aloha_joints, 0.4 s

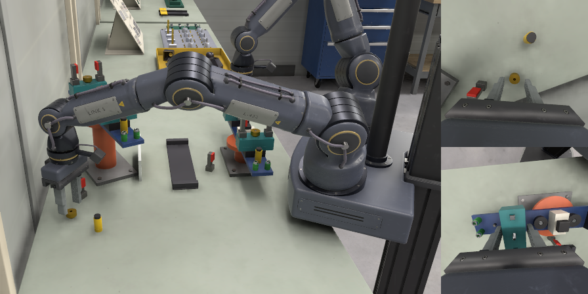R joints -26 30 -12 117 -21 42 2, 388 -123 972, 0 0 -100, -51 86 0, 53. L joints 22 64 9 44 -29 69 -9, 631 403 888, 0 0 -100, 0 100 0, 44. Torso joints 577. Base. Camera -13 1175 1536, 30 -84 -45, -93 -35 4
[0.384, 1.118, 0.155, 0.762, -0.510, 1.196, -0.149, 0.40, -0.455, 0.515, -0.204, 2.037, -0.362, 0.727, 0.028, 0.48, 0.577, 0.000, 0.000, 0.000]

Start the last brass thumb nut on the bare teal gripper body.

[0.389, 1.133, 0.152, 0.761, -0.510, 1.181, -0.149, 0.40, -0.466, 0.468, -0.195, 2.027, -0.353, 0.787, 0.022, 0.47, 0.577, 0.000, 0.000, 0.000]
